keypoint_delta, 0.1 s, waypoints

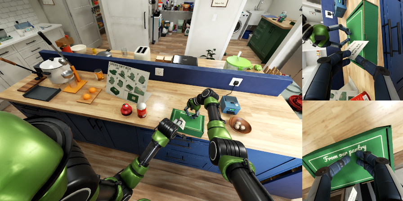R 288 716 562, 3 100 0, 84 -2 -54, 13, tips 0 -15 145, 12 15 147, -12 15 147. L 172 665 447, 51 47 72, -27 88 -39, 10, tips 0 15 145, 12 -12 146, -12 -12 146. Base. Head 25 45. Camera 1718, 0 71 71, 100 0 0

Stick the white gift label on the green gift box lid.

R501507499497500502504499497t500498501i500501500m500499500 L500499500497508496501496502t500505502i500497501m500498501 B500500500 E499500
